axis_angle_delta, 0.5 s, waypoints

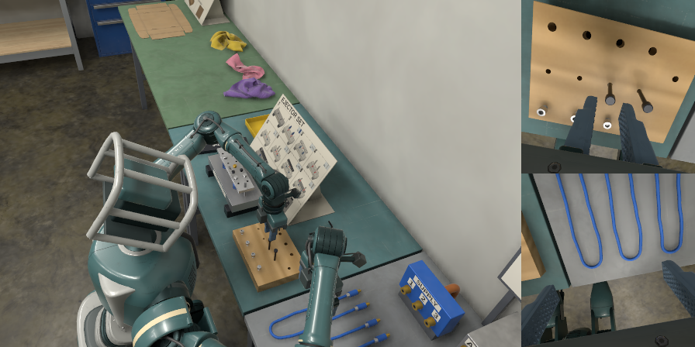R 384 -252 246, 0 0 -100, 0 -100 0, 110. L 412 54 117, 0 0 -100, -1 -100 0, 25. Base. Camera 15 -673 1140, 32 66 -68, 92 -39 5

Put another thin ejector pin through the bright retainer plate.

right position: 0.0 0.0 0.0
left position: 0.1 -0.2 -0.6; rotation: -0.85 -0.51 -0.16 0.4
base: 0.0 0.0 0.0
